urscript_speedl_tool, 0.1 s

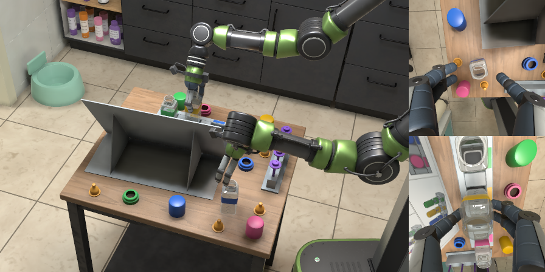R 16 1171 1436, 1 100 2, 31 -2 95, 42, tips 0 -29 144, 12 30 146, -12 30 146. L 119 1132 1095, -16 99 4, 42 3 91, 68, tips 0 43 145, 12 -42 147, -12 -42 147. Base. Camera 1299, 3 68 74, 100 -4 0

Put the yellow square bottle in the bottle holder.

speedl(in_tool([0.000, 0.000, 0.000, 0.00, 0.00, 0.00]), a=5) # right
rq_move(200) # right
set_thumb([0.000, 0.000, 0.000]) # right
set_index([0.000, 0.000, 0.000]) # right
set_middle([0.000, 0.000, 0.000]) # right
speedl(in_tool([-0.024, 0.001, 0.035, -0.01, -0.32, -0.59]), a=5) # left
rq_move(116) # left
set_thumb([0.000, 0.000, 0.000]) # left
set_index([0.000, 0.000, 0.000]) # left
set_middle([0.000, 0.000, 0.000]) # left
set_base([0.000, 0.000, 0.00])
